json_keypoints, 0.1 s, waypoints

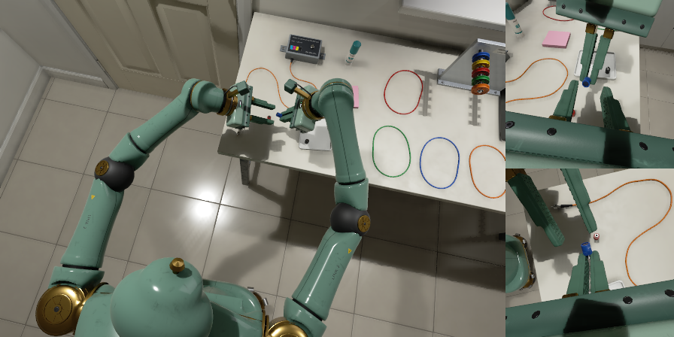R 715 -172 84, 12 49 -86, 99 -8 9, 5. L 707 -127 102, 15 -85 -51, -98 -6 -18, 33. Camera 302 -137 917, 28 4 -96, 16 -99 1
{"right": {"points": [700.3, -231.2, 187.9, 702.9, -171.3, 83.2, 727.4, -173.4, 85.5]}, "left": {"points": [689.1, -25.3, 162.7, 680.6, -129.0, 97.2, 732.7, -125.7, 106.7]}}

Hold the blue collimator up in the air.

{"right": {"points": [704.3, -237.9, 190.6, 704.5, -174.6, 88.2, 724.3, -172.9, 91.3]}, "left": {"points": [691.8, -36.5, 159.5, 685.2, -140.2, 94.5, 734.4, -136.7, 103.2]}}
